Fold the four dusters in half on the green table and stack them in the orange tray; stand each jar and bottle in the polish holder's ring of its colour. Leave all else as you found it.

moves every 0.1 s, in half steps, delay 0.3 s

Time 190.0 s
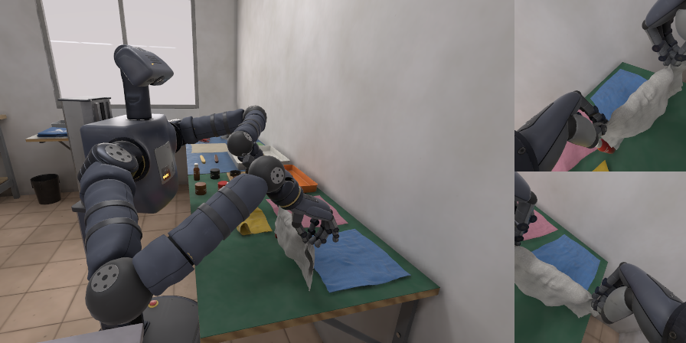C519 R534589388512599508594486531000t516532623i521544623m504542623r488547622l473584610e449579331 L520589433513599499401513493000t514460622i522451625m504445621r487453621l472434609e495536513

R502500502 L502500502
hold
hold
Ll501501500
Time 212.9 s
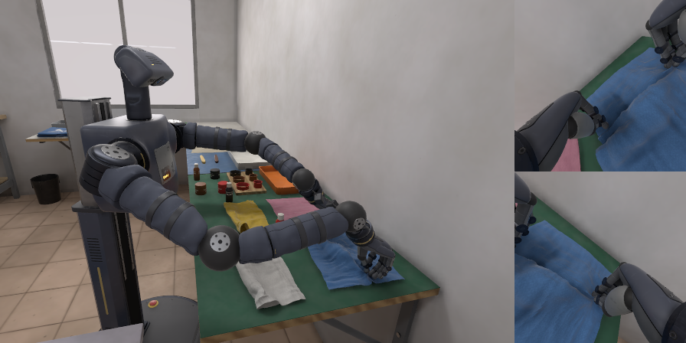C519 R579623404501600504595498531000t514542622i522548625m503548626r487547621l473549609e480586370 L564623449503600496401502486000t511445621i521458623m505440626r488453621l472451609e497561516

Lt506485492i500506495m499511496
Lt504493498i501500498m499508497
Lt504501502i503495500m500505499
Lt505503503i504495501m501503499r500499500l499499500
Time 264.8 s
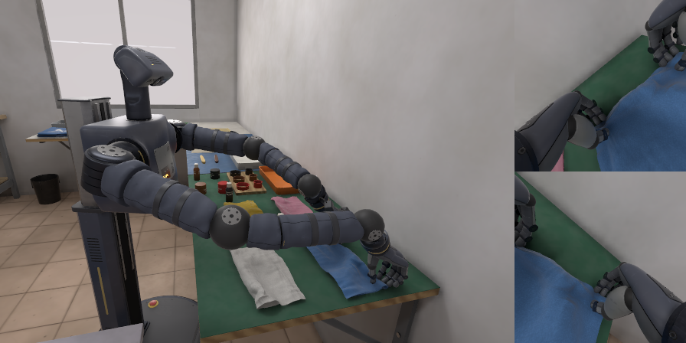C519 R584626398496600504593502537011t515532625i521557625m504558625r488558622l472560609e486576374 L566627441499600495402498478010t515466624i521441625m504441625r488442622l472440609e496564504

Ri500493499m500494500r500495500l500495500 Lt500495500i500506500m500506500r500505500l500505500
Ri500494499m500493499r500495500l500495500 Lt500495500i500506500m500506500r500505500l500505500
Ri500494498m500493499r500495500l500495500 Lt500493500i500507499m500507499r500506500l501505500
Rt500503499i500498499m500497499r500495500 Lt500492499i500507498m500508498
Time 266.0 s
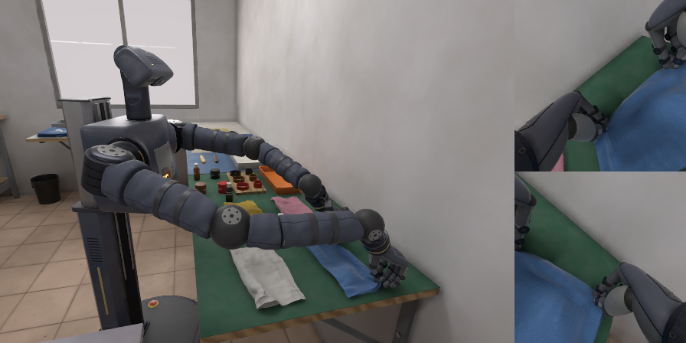C519 R584626398497600504593502537000t515541623i521549625m506551625r488547622l472549609e486576374 L566626441499600495402498478000t515459625i522448626m503450626r487453622l472451609e496564504

hold
Ri496475486m502487493
hold
R500500500 L498502500
R500494500 L498496500
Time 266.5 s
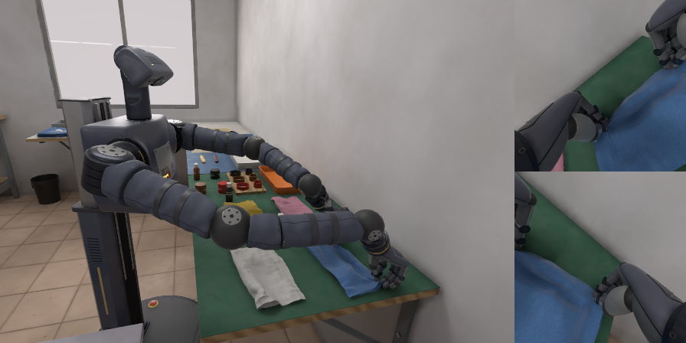C519 R584627398496600504593502537000t514543622i522548625m502550625r488547622l472549609e486576374 L566626441499600495402498478000t516459625i522448626m502450626r487453622l472451609e496564504

R500488500t507537477m500485492 L498490500
R500482500 L500484500
R500478500 L500480500
R500478500 L500478500
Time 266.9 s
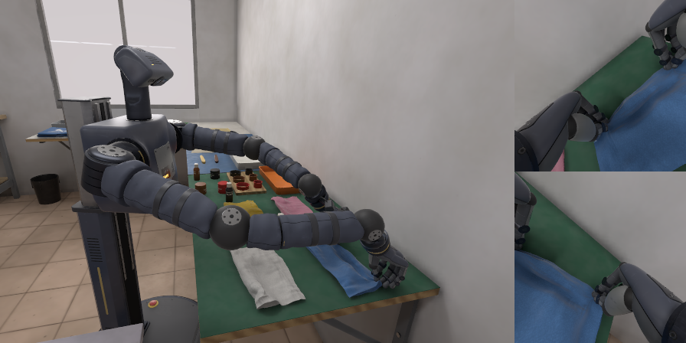C519 R584626398496600504593502537000t514544622i522548625m505551626r488547622l472549609e486576374 L566625441499600495402498478000t515459625i522448626m503450626r487453622l472451609e497564505

R500480500 L500480500
R500484500 L500484502
R500486500 L500488502
L500492500
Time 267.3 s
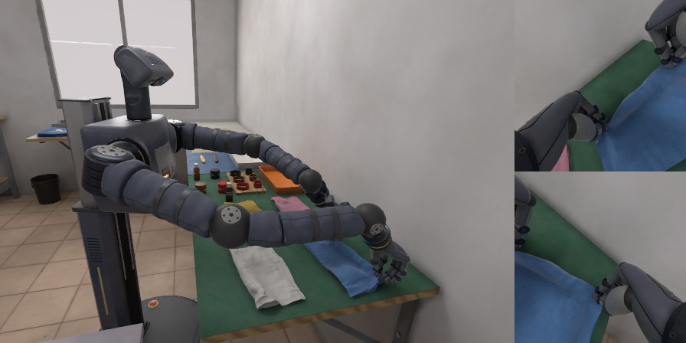C519 R584621398497600504593502537000t512545622i521545624m502552626r488547622l472549609e486574373 L566621441499600495402498478000t515459625i522448626m503451626r487453622l472451609e497562505

hold
hold
R496488500500498498500 L496490500
R494476500500496498500 L494478498500498498500
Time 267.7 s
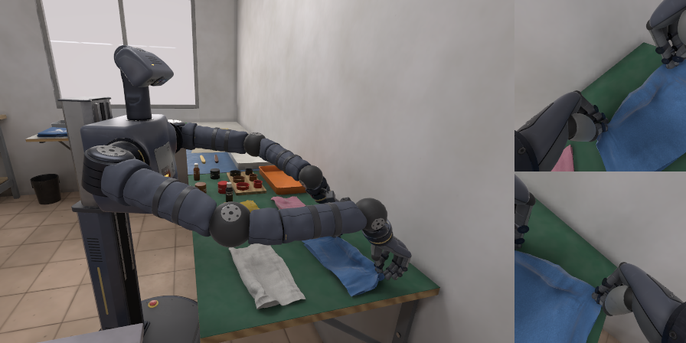C519 R584619398496600504593502537000t512545622i521545624m502552626r488547622l472549609e486573373 L566619442499600495402498478000t515459625i522448626m503451626r487453622l472451609e497561505

R492470497 L494470498e502480502
R492466497500498498500 L492470499e502474502
R490462497502498498500 L492466499500498500500e500476506
R490460499502498498500e495486478 L492464499500498498500
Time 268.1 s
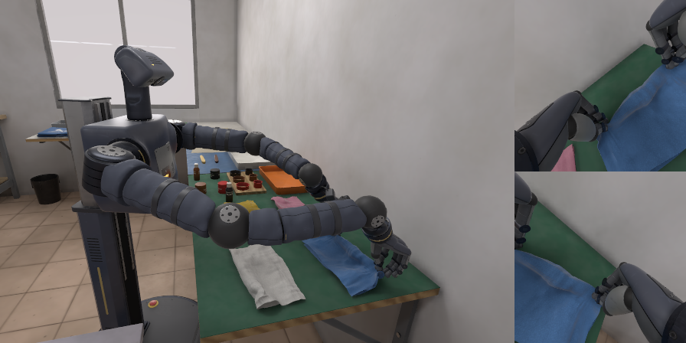C519 R583616398497600504592501539000t512545622i521545624m502552626r488547622l472549609e485572370 L565616441500600495403499477000t515459625i522448626m503451626r487453622l472451609e497559506

R486460499 L490462501502500498500
R484456499500498498500 L490458501502500498500
R484458499 L490458501502500498500
R482454501502500498500 L490456501
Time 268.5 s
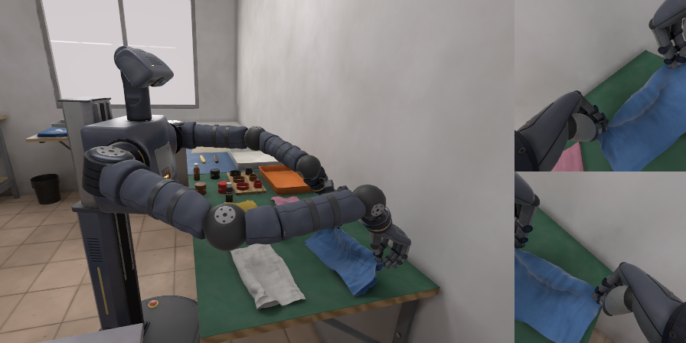C519 R581606397499600504592499540000t512545622i521545624m502552626r488547622l472549609e483570365 L563607441501600496403500476000t515459625i522448626m503451626r487453622l472451609e497553507

R478452505502502496500 L488454507500502498500
R475450510502504496500 L487450513502506496500
R473450518502506498500 L487450519502508496500
R471452522502506498500 L488450525500508496500
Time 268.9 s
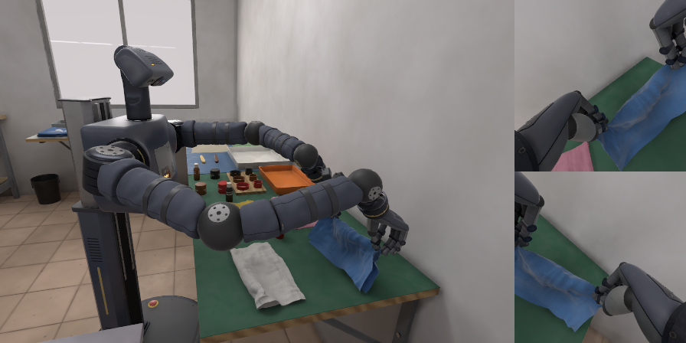C519 R577598398501600505591497540000t512545622i521545624m502552626r488547622l472549609e481568360 L562599441502600496403501476000t515459625i522448626m503451626r487453622l472451609e497548510

R471458524500508496500 L488458529500510498500
R470468526500510496500 L490464531502512498500
R472478528502508498500 L492474531502512496500
R472486528502508498500 L494482532502512496500e491486547
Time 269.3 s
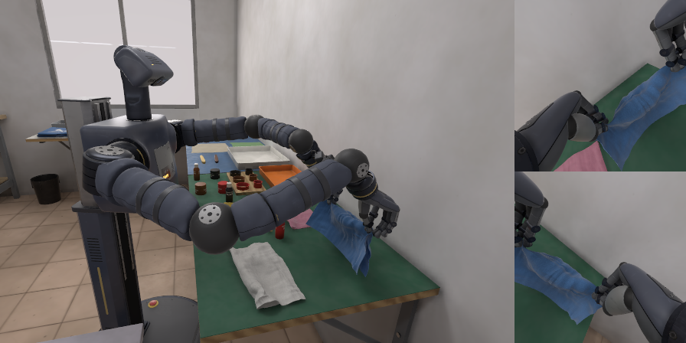C519 R571587401504600506593494536000t512545622i521545624m502552626r488547622l472549609e479566356 L559588446505600497402505482000t515459625i522448626m503451626r487453622l472451609e496544518

R472490532500510496500 L494488536500512496500
R472490534500512496500 L494490538500512496500
R474490538500512498500e502494502 L495490540500514498500
R474492540502512498500e504490504 L495492540500514498500
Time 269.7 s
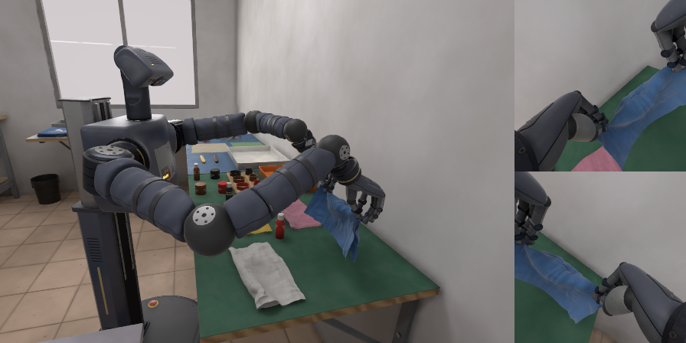C519 R565582408507600506595491529000t512545622i521545624m502552626r488547622l472549609e478566354 L557583453508600497401508491000t515459625i522448626m503451626r487453622l472451609e495541528

R474494540502512498500e507498510 L495494542500512496500
R476496538500514498500e509500513 L495496540500512496500
R478498537500512498500 L496496538500512498500
R480496535500512498500 L496498538502512498500
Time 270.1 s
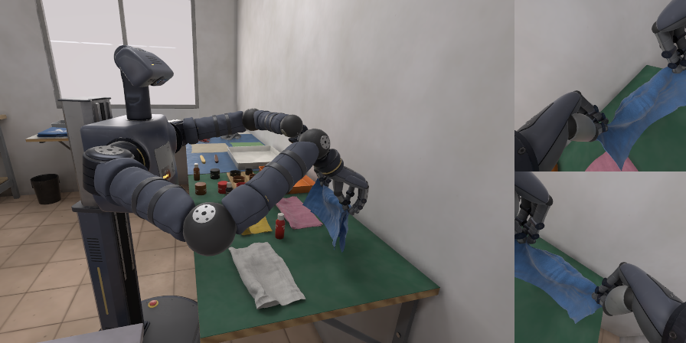C519 R559581416510599506597489520000t512545622i521545624m502552626r488547622l472549609e478565354 L556581462510599496401510501000t515459625i522448626m503451626r487453622l472451609e492541539

R482498531500510498500 L496498534500512498500
R484498527500508498500 L496500530500510498500
R491500517500506498500 L499500518
hold
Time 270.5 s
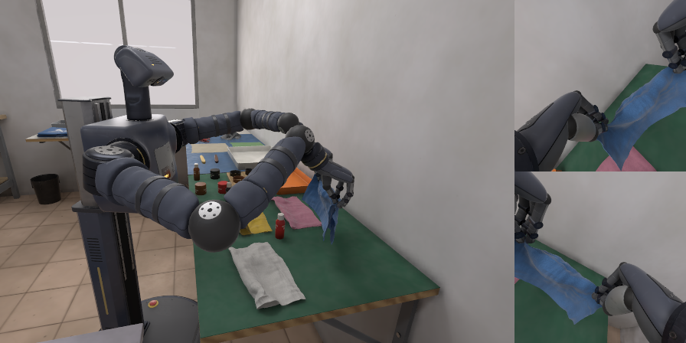C519 R555580424512599504599487510000t512545622i521545624m502552626r488547622l472549609e480565358 L555580470512599496401513511000t515459625i522448626m503451626r487453622l472451609e488543549

hold
hold
hold
hold
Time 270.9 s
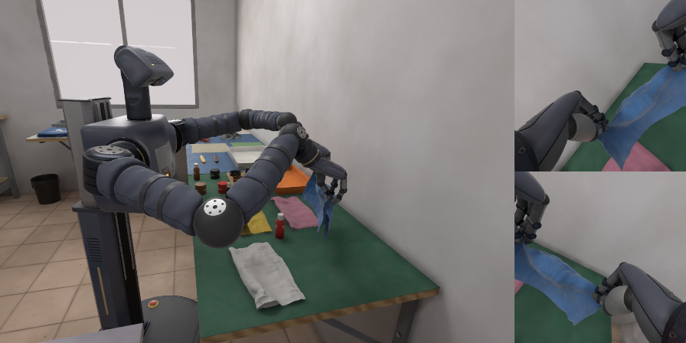C519 R553580427514599504599486507000t512545622i521545624m502552626r488547622l472549609e481565359 L555580474513599495402513514000t515458625i522448626m503451626r487453622l472451609e487543551

hold
hold
hold
hold
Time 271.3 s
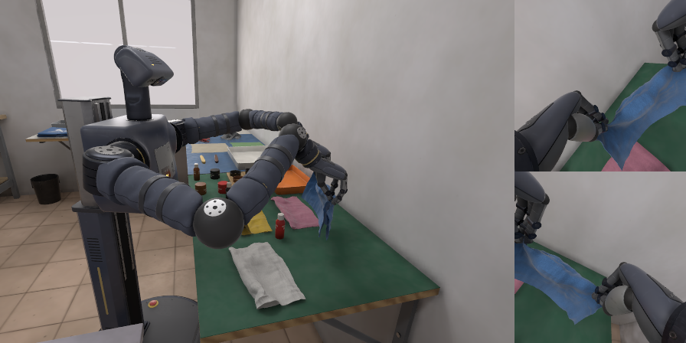C519 R553580427514599504599486507000t512545622i521545624m502552626r488547622l472549609e481565359 L555580474513599495402513514000t515458625i522448626m503451626r487453622l472451609e487543551

hold
hold
hold
hold
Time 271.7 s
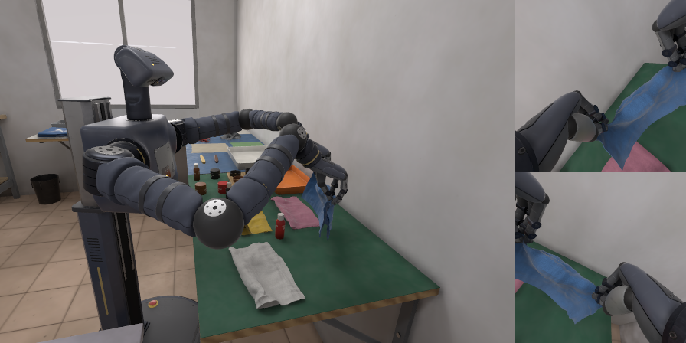C519 R553580427514599504599486507000t512545622i521545624m502552626r488547622l472549609e481565359 L555580474513599495402513514000t515458625i522448626m503451626r487453622l472451609e487543551

hold
hold
hold
B500500503
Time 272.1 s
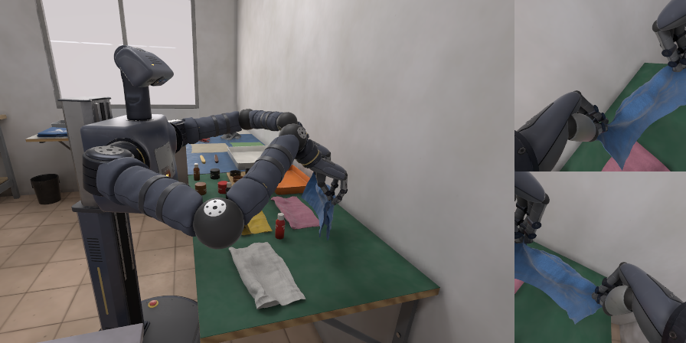C519 R553580427514599504599486507000t512545622i521545624m502552626r488547622l472549609e481565359 L555580474513599495402513514000t515458625i522448626m503451626r487453622l472451609e487543551

B500500512
B500500526
R500498504 L498498504 B500500540
R500498506 B500500551
R498498506 L500500506 B500500560
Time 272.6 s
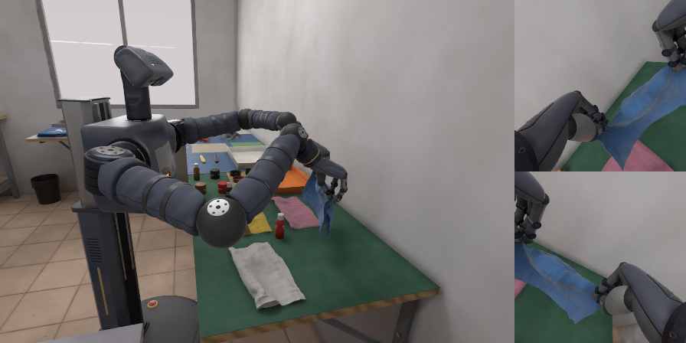C519 R554580432514599505598486511000t512545622i521545624m502552626r488547622l472549609e485565362 L554580479513599496401513510000t515458625i522448626m503451626r487453622l472451609e483543554

B500500567
B500500571
R500500502 B500500573
B500500572
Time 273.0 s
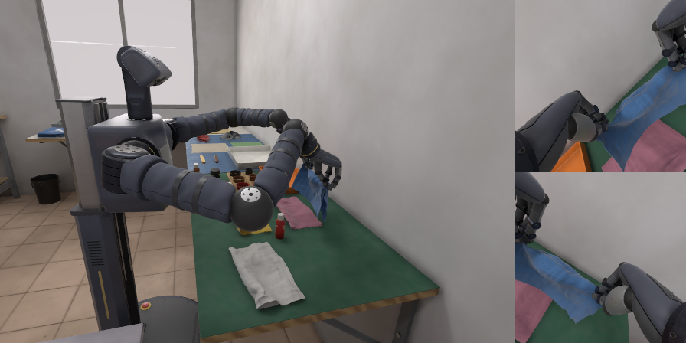C519 R556580466512599507594486531000t512545622i521545624m502552626r488547622l472549609e500565380 L546580512513599498401513490000t515458625i522448626m503451626r487453622l472451609e464543569

B500500569
L498498499 B500500563
B500500555
R500500496 B500500545
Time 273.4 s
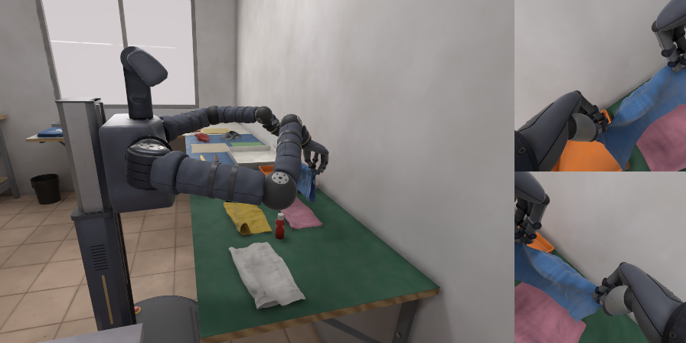C519 R551580498511599509586486548000t512545622i521545624m502552626r488547622l472549609e514565406 L533580541514599501405513471000t515458625i522448626m503451626r487453622l472451609e438543581

L502500496 B500500534
R502500496 B500500520
L502500497 B500500507
R503500495 L503500495
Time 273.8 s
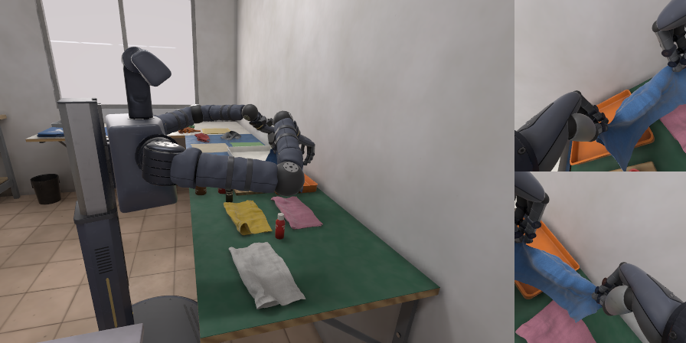C519 R543580521509599511578486561000t513545622i521545624m502552626r488547622l472549609e521565423 L518580561513599503411513457000t515458625i522448626m503451626r487453622l472451609e419543586

hold
hold
hold
hold
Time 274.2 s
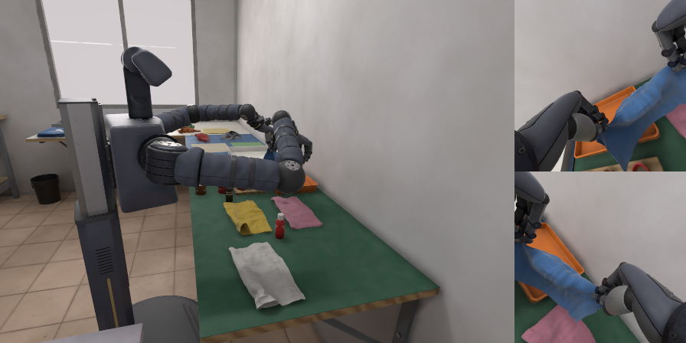C519 R543580520509599511578486561000t513545622i521545624m502552626r488547622l472549609e521565424 L518580560513599503411513457000t515458625i522448626m503451626r487453622l472451609e418543586

hold
hold
hold
R502500508 L502500508
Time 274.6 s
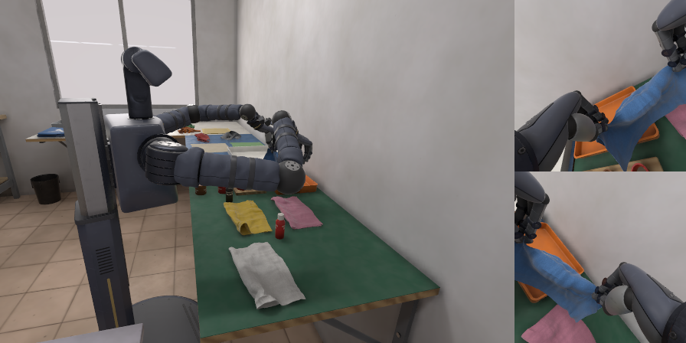C519 R543580521509599511578486561000t513545622i521545624m502552626r488547622l472549609e521565424 L518580560513599503411513456000t515458625i522448626m503451626r487453622l472451609e418543586

R503500515501502498500 L506500517501502498500
R504500521501504498500 L508500521501504498500
R506500522501504498500 L507500523501504498500
R505500524501504498500 L509500524501504498500
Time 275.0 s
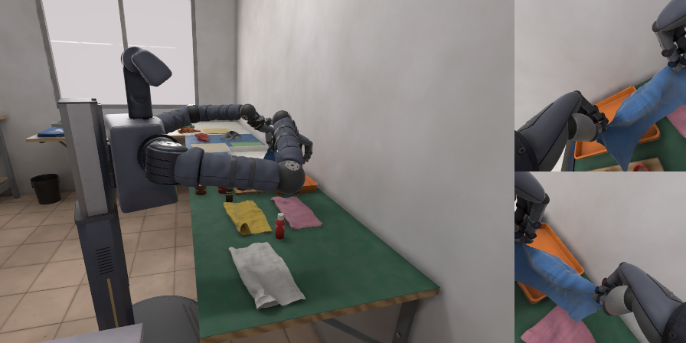C519 R543580522510599511578485561000t513545622i521545624m502552626r488547622l472549609e521565426 L519580562514599503411514457000t515458625i522448626m503451626r487453622l472451609e418544586

R505500524501504498500 L511500525501502498500
R506500525502502497500 L513500526502502497500
R506500525502504497500 L512500528502504497500
R507500527502504497500 L512500528502504497500
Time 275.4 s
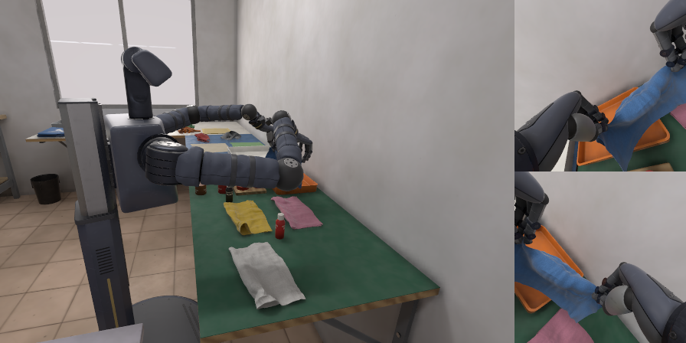C519 R544580527511599511580484558000t513545622i521545624m502552626r488547622l472549609e520564431 L521580568515599504410515460000t515458625i522448626m503451626r487453622l472451609e417545587

R508500530502504497500 L512500530502504497500
R508502530502504497500 L514500531502504497500
R508502530502504497500 L514500531500504496500
R510500531500504496500 L516502532500504496500
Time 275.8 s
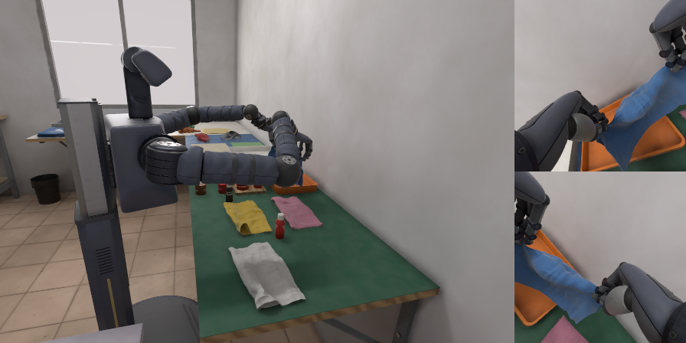C519 R546580534514598512581481556000t513545622i521545624m502552626r488547622l472549609e519564437 L524581574517598505409518463000t515458625i522448626m503451626r487453622l472451609e417546587

R509500533501504494500 L516502532502504497500
R509502533503506495500 L516502532503504495500
R510504531503506495500 L517502533503504495500e501498498
R510502534501504494500 L518502536501504494500e508500498
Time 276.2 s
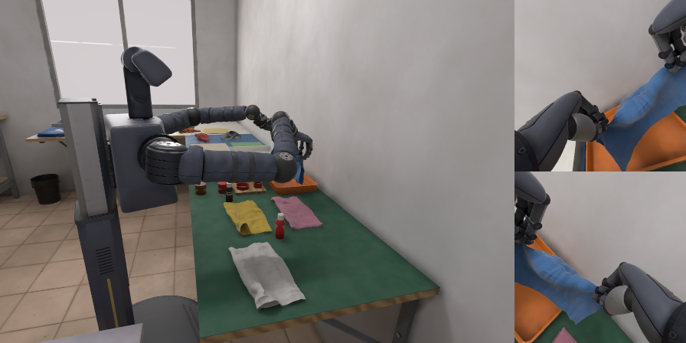C519 R549581542518598513582478552000t513545622i521545624m502552626r488547622l472549609e517563444 L528581582520598505408521466000t515458625i522448626m503451626r487453622l472451609e417548587

R510502534501504494500 L519498534501504494500
R512502535503504495500 L519502534501504494500
R514506536504504493500 L519504534501504494500
R514506539503506490500 L522504538501504494500
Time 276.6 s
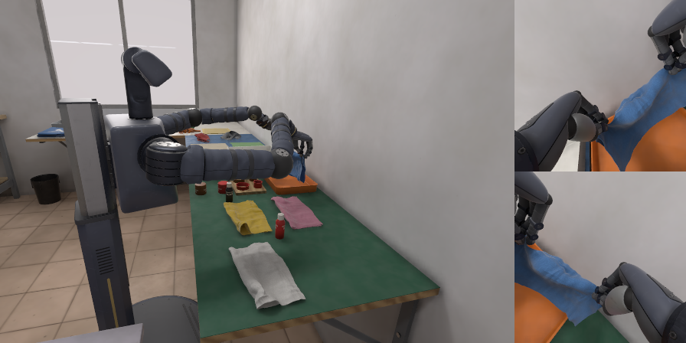C519 R551581549522597513583474549000t513545622i521545624m502552626r488547622l472549609e514562451 L532581590525597506408525470000t515458625i522448626m503451625r487453622l472451609e418549587

R515508541502506489500 L523504539502504492500
R518510545502506489500 L526504543503504490500
R518512545504506489500 L527508544503504490500
R514514539504506489500e475486539 L529510545502504489500
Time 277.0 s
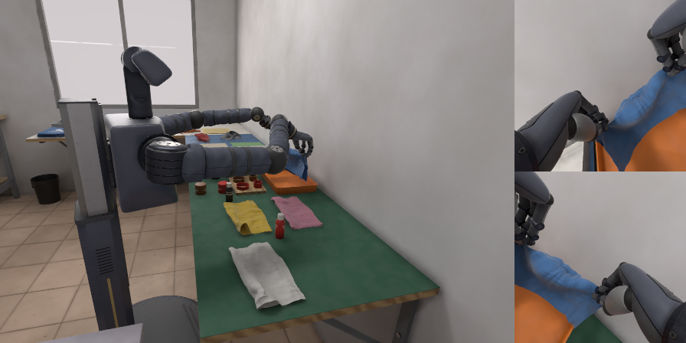C519 R555583557528595514583469546000t513545622i521545624m502552626r488547622l472549609e510562460 L537582597529596506408529472000t515458625i522448626m503451625r487453622l472451609e421552586

R512516530503504490500e480482534 L529512542502502489500
R511516520501502494500e482492522 L524512538502502489500
R505522512e489496515 L521516531503502490500
R498530503e498502503 L514520520
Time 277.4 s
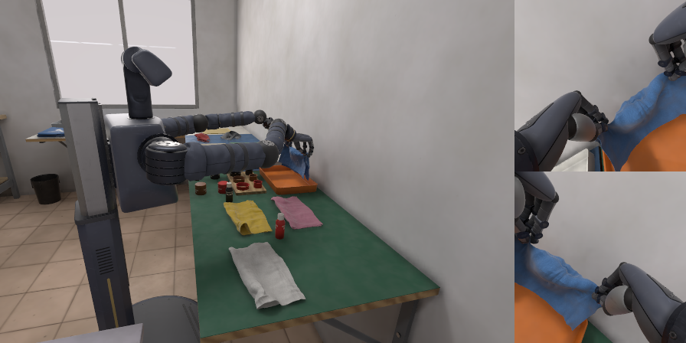C519 R558586566536592515582461542000t512545622i521545624m502552626r488547622l472549609e504559469 L543584607536593506410536475000t515458625i522448626m503451625r487453622l472451609e427556582

R492538498501502503500e501512498 L506522510
R489540496499502506500e499516497 L496532502500500500500
R484534495498500508500 L490542497498500503500
R476526493498500508500 L484542495499500506500
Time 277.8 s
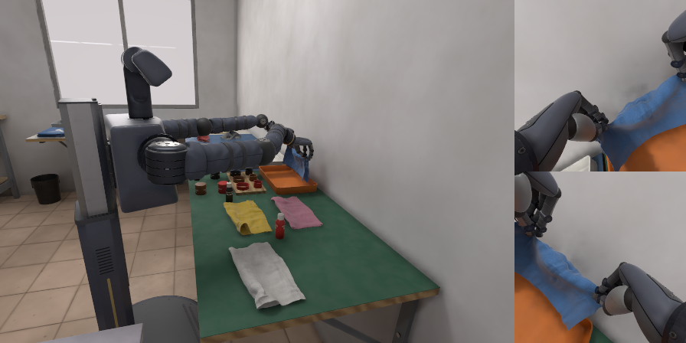C519 R558593567536592515582461541000t512545622i521545624m502552626r488547622l472549609e503560470 L546589612540592507411540477000t515458625i522448626m503451625r487453622l472451609e431559579

R469522489498502511500 L480532495498502508500
R467518490498502511500e508500491 L470524492498502511500
R466518491497502510500e505496491 L465522489498502511500
R468520491497502510500 L464522490498502511500
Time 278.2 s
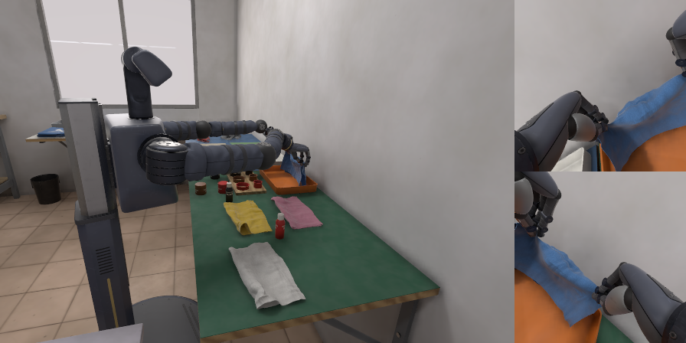C519 R552600565529595513586468541000t512545622i521545624m502552626r488547622l472549609e504563469 L543598611535594505409535477000t515458625i522448626m503451625r487453622l472451609e428563580

R472522493498502511500 L466524491496502511500
R475524492499502509500 L470524492497502510500e476498514
R475524492498500508500 L471524490498502508500
R476524493498500508500 L473522491499502509500
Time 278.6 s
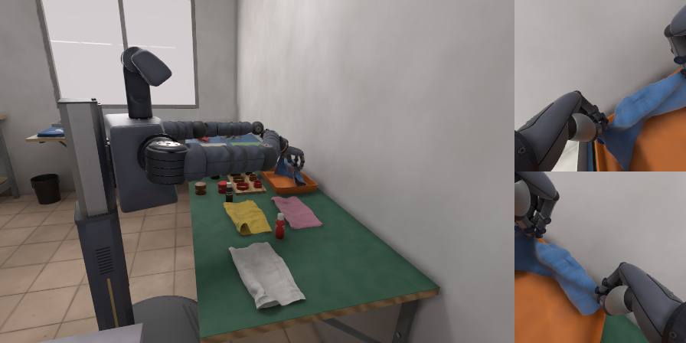C519 R546604564523597511588474540000t512545622i521545624m502552626r488547622l472549609e505564467 L535602609528596503407528477000t515458625i522448626m503451626r487453622l472451609e422563585

R476522493498502508500 L475526492498502511500
R479524492498502508500 L476526493497502510500
R481524493498502508500 L476524493498502508500
R481522493498502508500 L478524494499502506500
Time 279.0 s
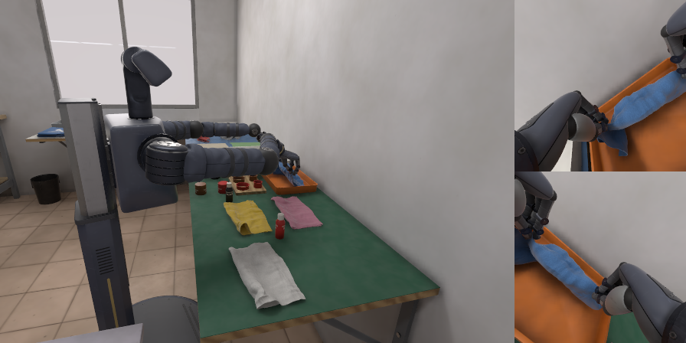C519 R540609562518598510590480540000t512545622i521545624m502552626r488547622l472549609e505567466 L529608607521598502405521478000t515458625i522448626m503451626r487453622l472451609e418563587

R480520495499500506500 L478524494499502506500
R481522496499500506500 L481524493498502508500
R484522495499502506500 L482522494498502508500
R486520496499502506500 L484522495499502506500
